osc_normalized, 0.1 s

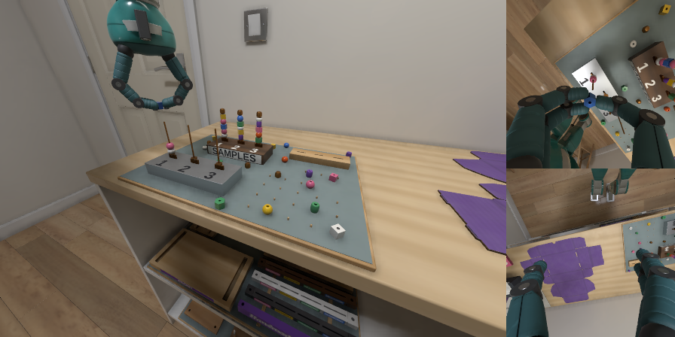R 370 -172 388, 0 0 -100, 0 100 0, 126, tips 0 -75 146, 12 74 147, -12 74 147. L 355 382 137, -4 1 -100, 89 -45 -4, 7, tips 0 14 129, 12 -11 130, -12 -9 131. Base. Head 34 29. Camera 178 51 192, 73 49 -48, 56 -83 0

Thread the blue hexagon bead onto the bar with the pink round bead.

[0.000, 0.000, 0.000, 0.000, 0.000, 0.000, -1.00, 0.000, 0.000, 0.000, 0.000, 0.000, 0.000, 0.000, 0.000, 0.000, 0.004, 0.001, -0.030, 0.000, 0.000, 0.000, 0.94, 0.000, 0.000, 0.000, 0.000, 0.000, 0.000, 0.000, 0.000, 0.000, 0.000, 0.000, 0.000, 0.000, 0.000]
